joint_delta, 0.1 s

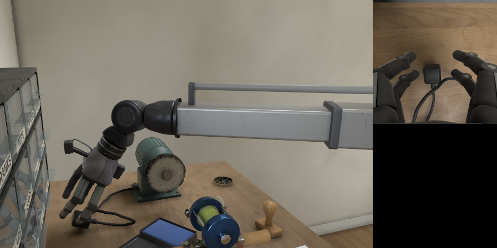R joints -62 226 274 10 -57 60, 539 1001 66, 12 55 -83, 99 -5 11, 58, tips 18 -37 147, 18 37 146, -18 37 146, -18 -37 146. Torso joints 790. Camera -179 974 431, 92 -31 -25, -32 -95 0

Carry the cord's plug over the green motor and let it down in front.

R492516516464425528501t500500500i500500500m500500500r500500500 T499
